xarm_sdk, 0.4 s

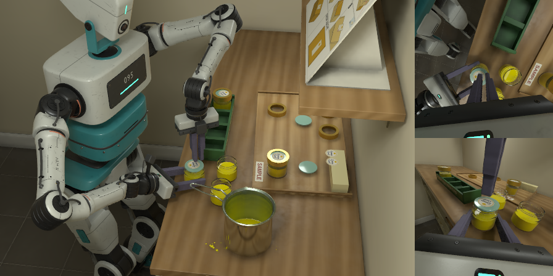R 366 12 22, 40 85 -34, 91 -42 0, 65. L 372 26 98, 0 0 -100, 65 76 0, 10. Base. Camera 1087 -1220 1290, -38 69 -61, 88 47 -1
right.set_servo_cartesian([365.8, 12.2, 22.0, -179.6, -69.9, 64.5])
right.set_gripper_position(435)
left.set_servo_cartesian([371.8, 26.2, 98.4, 179.9, -0.1, 139.5])
left.set_gripper_position(68)
base.move(0.0, 0.0, 0.0)

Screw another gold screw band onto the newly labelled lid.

right.set_servo_cartesian([366.3, 12.4, 22.0, -179.5, -69.9, 64.3])
right.set_gripper_position(361)
left.set_servo_cartesian([390.3, 122.8, 103.9, 180.1, 0.1, 137.6])
left.set_gripper_position(573)
base.move(-0.1, 0.1, 0.0)
